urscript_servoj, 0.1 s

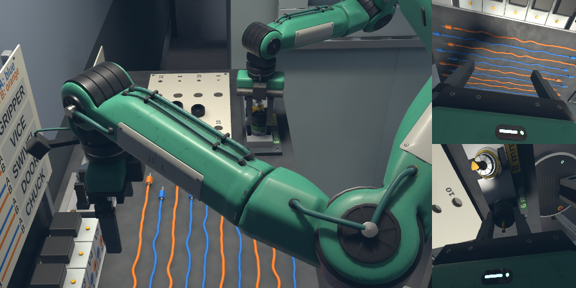R joints -2 34 -29 117 28 -95 134, 377 -247 934, 1 0 -100, -99 11 -1, 36. L joints 49 41 -49 92 61 -101 37, 619 296 1117, 0 0 -100, 0 -100 0, 110. Torso joints 902. Base. Camera 456 890 1676, 2 -81 -59, -100 -1 -2
servoj([-0.0396, 0.5979, -0.5053, 2.0367, 0.4912, -1.6599, 2.3408]) # right
rq_move(171) # right
servoj([0.8594, 0.7221, -0.8614, 1.6078, 1.0564, -1.7548, 0.6481]) # left
rq_move(0) # left
set_torso([0.902])
set_base([0.000, 0.000, 0.0000])

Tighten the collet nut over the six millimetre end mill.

servoj([-0.0388, 0.5966, -0.5059, 2.0371, 0.4904, -1.6622, 2.3423]) # right
rq_move(197) # right
set_base([0.000, 0.000, -0.0001])
